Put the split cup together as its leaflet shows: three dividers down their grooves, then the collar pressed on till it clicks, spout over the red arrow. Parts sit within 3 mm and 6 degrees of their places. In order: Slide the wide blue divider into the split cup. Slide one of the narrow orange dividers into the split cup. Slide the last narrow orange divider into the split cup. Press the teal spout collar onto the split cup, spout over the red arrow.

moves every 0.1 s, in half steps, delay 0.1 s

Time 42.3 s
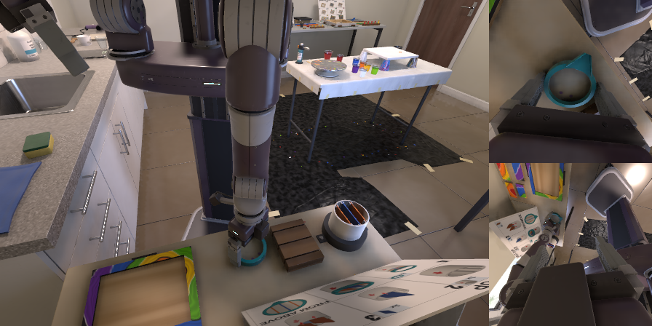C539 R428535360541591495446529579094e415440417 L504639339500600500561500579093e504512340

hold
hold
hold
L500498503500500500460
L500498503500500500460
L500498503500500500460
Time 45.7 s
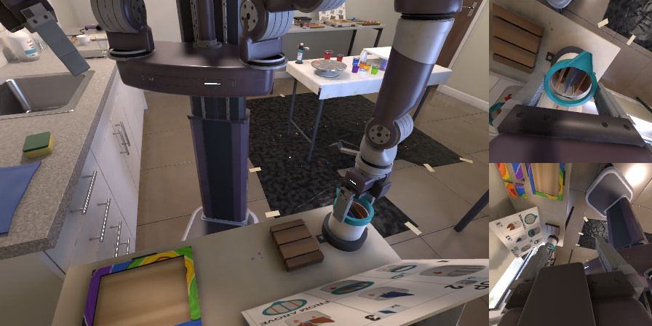C539 R428535360541591495446529579094e415440417 L568615350500600501586500550091e559489361

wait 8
L497498503
hold
hold
hold
L496502504500504500500
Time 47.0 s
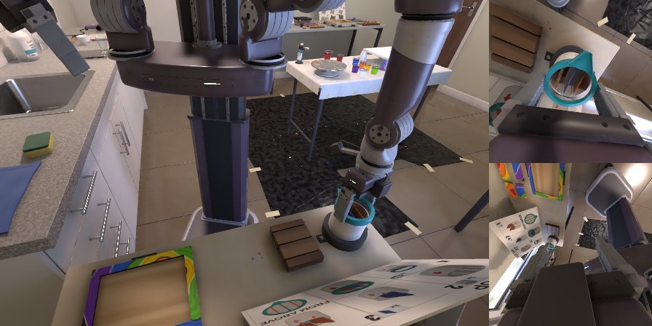C539 R428535360541591495446529579094e415440417 L568615350500600500587500550091e560489361

L494508506500508500500
L496510504
L497510503
L497506503
L499504504
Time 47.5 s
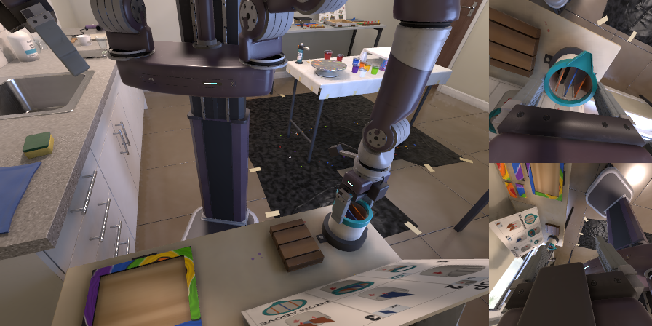C539 R428535360541591495446529579094e415440417 L568617351500600500588500547091e560491360

hold
L497504503
hold
hold
hold
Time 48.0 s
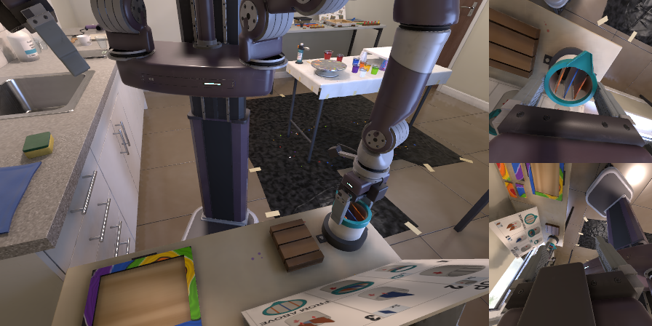C539 R428535360541591495446529579094e415440417 L568618351500600500588500547091e560492360

hold
L499500501
L499504501
L499506501
hold
L497504503
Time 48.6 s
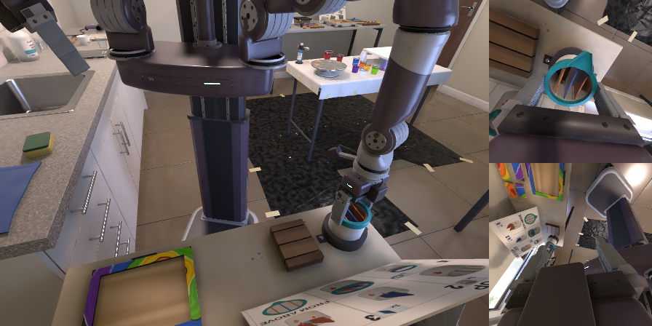C539 R428535360541591495446529579094e415440417 L568618351500600500588500547091e560492360

L497506503
hold
hold
hold
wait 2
L499498501
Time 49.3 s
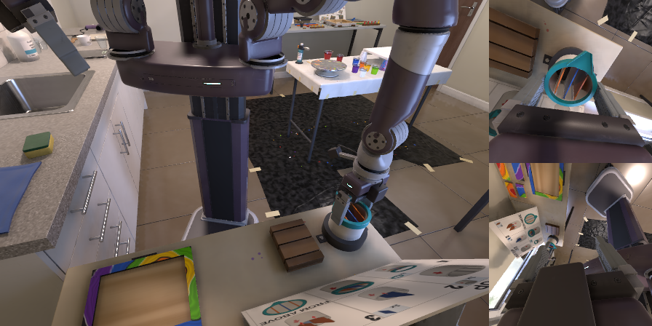C539 R428535360541591495446529579094e415440417 L568618351500600500588500547091e560493360

hold
hold
hold
hold
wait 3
L499498501500500500514
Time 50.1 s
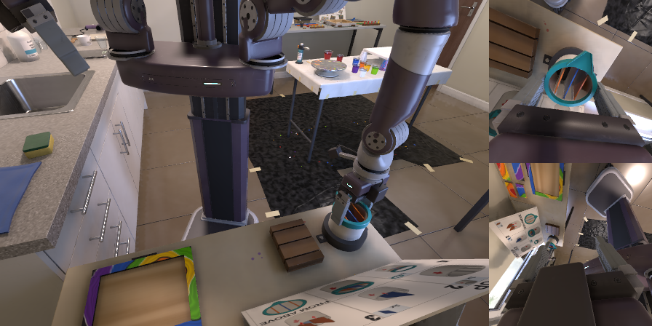C539 R428535360541591495446529579094e415440417 L568618351500600500588500547091e560493360

hold
L499496501
L497488503
L496474504
L496450507
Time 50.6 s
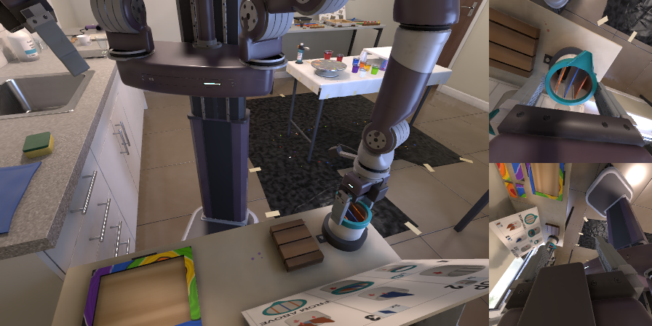C539 R428535360541591495446529579094e415440417 L568617351500600500588500547094e560492360

L494430511
L493422515
L491426517
L491444514
L494464508
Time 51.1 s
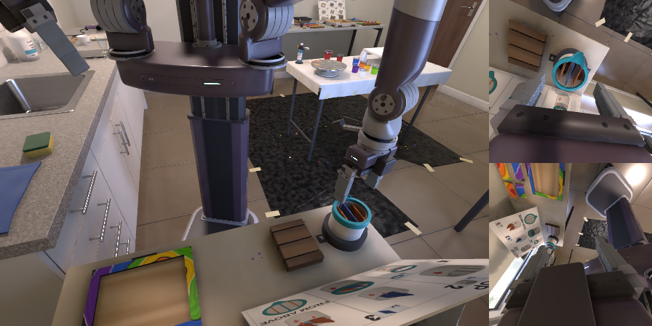C539 R428535360541591495446529579094e415440417 L566600354500600500588500547094e556476366

L497484506
L500494503
hold
hold
hold
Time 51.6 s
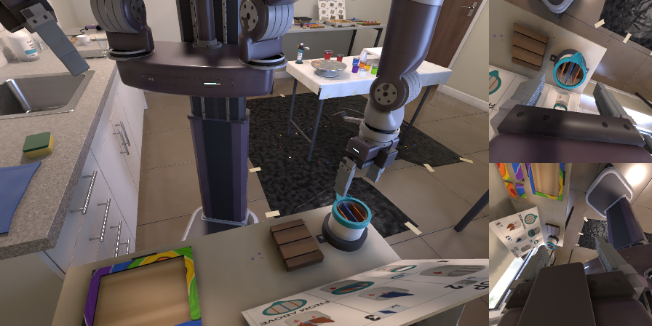C539 R428535360541591495446529579094e415440417 L566597354500600500588500547094e554472368

hold
hold
hold
hold
hold
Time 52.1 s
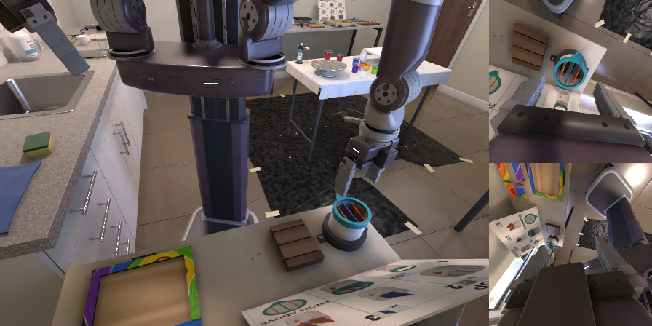C539 R428535360541591495446529579094e415440417 L566597354500600500588500547094e554473368

hold
